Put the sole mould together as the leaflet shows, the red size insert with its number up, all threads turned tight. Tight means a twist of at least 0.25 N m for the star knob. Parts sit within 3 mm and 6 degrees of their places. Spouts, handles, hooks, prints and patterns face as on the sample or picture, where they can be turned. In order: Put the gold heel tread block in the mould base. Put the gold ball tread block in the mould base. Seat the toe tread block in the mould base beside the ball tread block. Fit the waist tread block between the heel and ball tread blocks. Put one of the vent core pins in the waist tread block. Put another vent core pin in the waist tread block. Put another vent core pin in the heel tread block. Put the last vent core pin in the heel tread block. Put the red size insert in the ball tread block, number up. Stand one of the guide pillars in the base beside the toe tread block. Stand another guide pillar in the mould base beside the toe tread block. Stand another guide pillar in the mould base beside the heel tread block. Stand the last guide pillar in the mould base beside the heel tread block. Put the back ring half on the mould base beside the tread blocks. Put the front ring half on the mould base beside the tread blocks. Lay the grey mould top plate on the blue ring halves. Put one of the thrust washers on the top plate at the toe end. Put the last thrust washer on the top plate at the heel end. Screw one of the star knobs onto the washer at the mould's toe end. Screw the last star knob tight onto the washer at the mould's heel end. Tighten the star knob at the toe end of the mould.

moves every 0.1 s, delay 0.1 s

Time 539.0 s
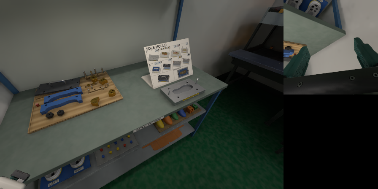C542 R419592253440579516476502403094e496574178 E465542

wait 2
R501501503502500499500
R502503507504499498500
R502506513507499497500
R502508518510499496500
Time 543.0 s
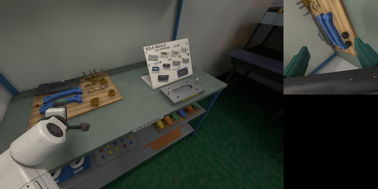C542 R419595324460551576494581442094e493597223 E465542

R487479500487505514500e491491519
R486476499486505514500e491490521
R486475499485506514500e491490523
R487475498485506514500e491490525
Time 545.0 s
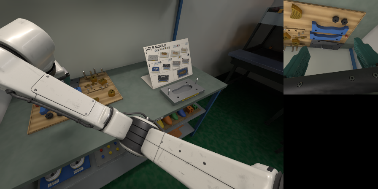C542 R420571332459585534438501422094e506577294 E465542

R517517507492496499500e531498524
R517518505492496499500e529499521
R518518503492497499500e528500518
R517518502492497499500e527499515
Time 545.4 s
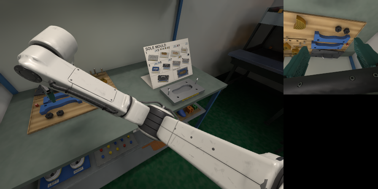C542 R426578335459588524441494419094e516577301 E465542

R517517501493497498500e525499513
R516515499493498498500e522499511
R515514498494499499500e519500508
R513512499495499499500e517500506
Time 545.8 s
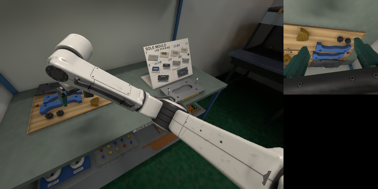C542 R433585335460591512444487418094e526577307 E465542

R510510498495499499500e513500505
R508507499496499499500e509499504
R506504499e506499503
hold
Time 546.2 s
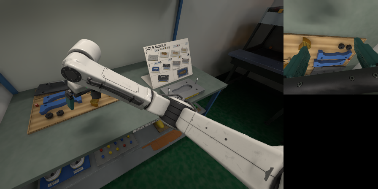C542 R438590334461592506445482419094e532577309 E465542

hold
hold
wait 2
R500498500
R500493499500501501500e502495503
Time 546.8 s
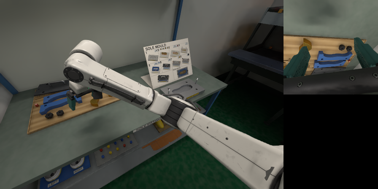C542 R438590334461592505445482419094e533577309 E465542

R499486498500501502500e504489507
R499479497500501502500e507483511
R500475495501502502500e509478514
R501472493501502503500e512473516
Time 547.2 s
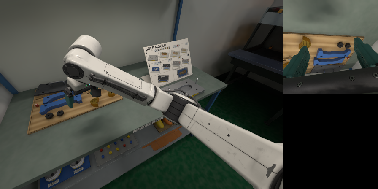C542 R438584333459591506444480419094e536570314 E465542

R504471490500502502500e516468517
R508473487499503501500e518463517
R512477485498504499500e521460516
R517483484497504498500e524455515
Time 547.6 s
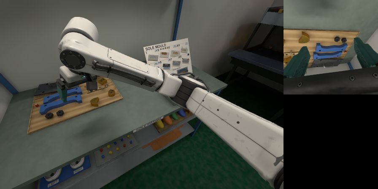C542 R440573330457590508442480421094e541559319 E465542

R522489482496505496500e525454512
R528495482496507493500e527451509
R533502483495509491500e526451506
R538507484494511490500e528454502
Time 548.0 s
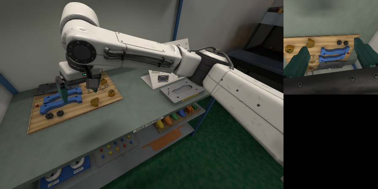C542 R449568322464593507434480428094e552539324 E465542

R541510486494512489500e525453498
R543513487495513489500e525457496
R544514489495514488500e522462494
R543512491495514489500e519464492
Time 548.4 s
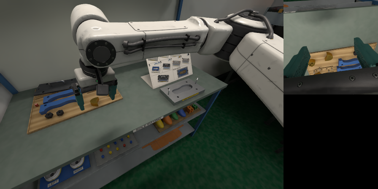C542 R466572316480598505420486442094e563520324 E465542

R539511492496513490500e515468491
R534509493496511491500e513474492
R527507494497509493500e509482494
R519505496498507495500e506487495
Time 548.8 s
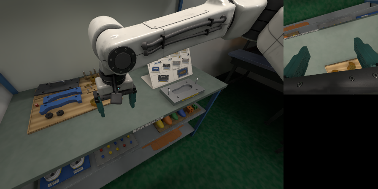C542 R483578312495600502409496460094e571506321 E465542

R510502498499504497500e503492497
R504500500
hold
hold
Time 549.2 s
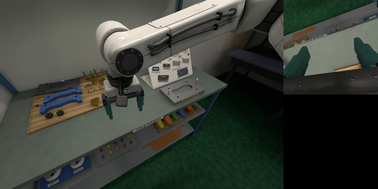C542 R489579311500600500406500466094e572503319 E465542

hold
B501500500
B504501500
B507501500
B510502500
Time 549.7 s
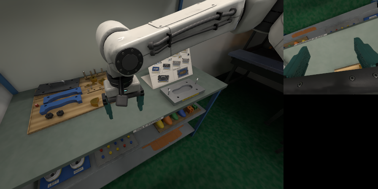C542 R488579312500600500406500466094e572503319 E465542

B514502500
B518503500
R500500500 B521504500
B523504499
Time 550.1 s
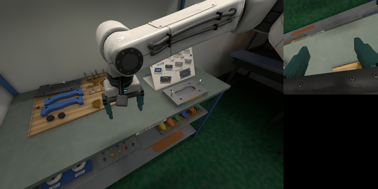C542 R488579312500600500406500466094e572503319 E465542

B526504500
B529505500
B531505500
B533505499
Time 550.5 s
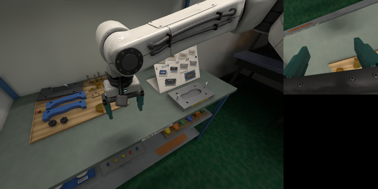C542 R488579311500600500406500466094e572503319 E465542

B535506499
B536506500
B537506500
B539507500
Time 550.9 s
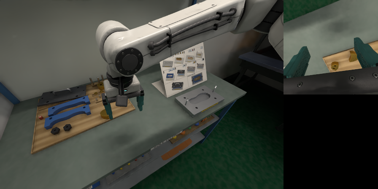C542 R488579311500600500406500466094e571503321 E465542

B539507500
B539506500
B539506499
B539507499
